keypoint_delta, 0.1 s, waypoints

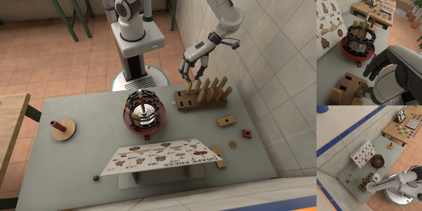R 181 619 507, 2 97 -26, -99 -1 -12, 25, tips 21 43 176, 34 89 178, 9 90 178, -14 57 93, -31 55 85. Base. Camera 806, 0 88 48, 100 0 0

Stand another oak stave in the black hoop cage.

R497512499494501500510501501t500504500i500495500m500495500r500500500l500500499 B500500500
